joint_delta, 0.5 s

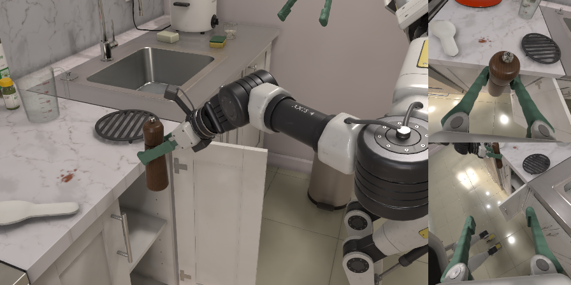R joints 149 43 -81 144 -54 7 -36, 398 -45 1208, 25 64 -73, 90 -44 -8, 124. L joints 72 75 -50 119 -38 -34 -79, 649 435 991, 79 -8 -61, -11 -99 0, 44. Torso joints 433. Camera 271 1118 1476, 27 -81 -51, -95 -32 1

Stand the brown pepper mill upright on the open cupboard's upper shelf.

R499500500501500499500500 L384424442426721474323490
